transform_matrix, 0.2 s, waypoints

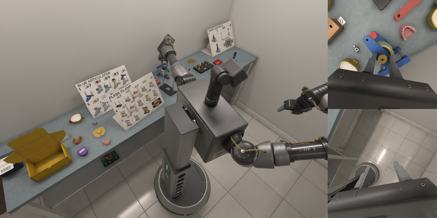R 519 -135 354, 23 34 -91, 82 -57 0, 62. L 195 862 120, 0 0 -100, -81 58 0, 33. Base. Camera -388 -414 1102, 27 59 -76, 91 -41 0
right matrix: 0.523 0.820 0.233 0.519 0.748 -0.572 0.335 -0.135 0.408 -0.001 -0.913 0.354; gripper: 0.062
left matrix: -0.580 -0.814 0.003 0.195 -0.814 0.580 0.000 0.862 -0.002 -0.003 -1.000 0.120; gripper: 0.033
base: 0.000 0.000 0.000

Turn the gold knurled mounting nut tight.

left matrix: -0.103 -0.995 0.003 0.195 -0.995 0.103 0.000 0.862 -0.001 -0.003 -1.000 0.120
